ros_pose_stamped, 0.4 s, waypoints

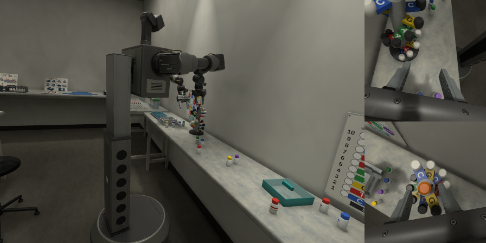R 584 76 277, 35 21 -91, 50 -86 0, 50. L 548 238 206, -21 -64 -74, -95 31 0, 58. Base. Camera -413 -1085 467, 57 79 -24, 82 -56 9
right_pose: {position: {x: 0.5838, y: 0.0755, z: 0.2767}, orientation: {x: -0.944, y: -0.255, z: -0.203, w: 0.057}}
right_gripper: {position: 0.0504}
left_pose: {position: {x: 0.5475, y: 0.2380, z: 0.2064}, orientation: {x: 0.549, y: -0.754, z: 0.214, w: 0.292}}
left_gripper: {position: 0.0576}
base: {forward: 0.0000, left: 0.0000, turn_left: 0.000}

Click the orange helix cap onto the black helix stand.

right_pose: {position: {x: 0.5334, y: 0.0242, z: 0.3270}, orientation: {x: -0.944, y: -0.255, z: -0.202, w: 0.056}}
left_pose: {position: {x: 0.5472, y: 0.2376, z: 0.2068}, orientation: {x: 0.548, y: -0.754, z: 0.214, w: 0.292}}
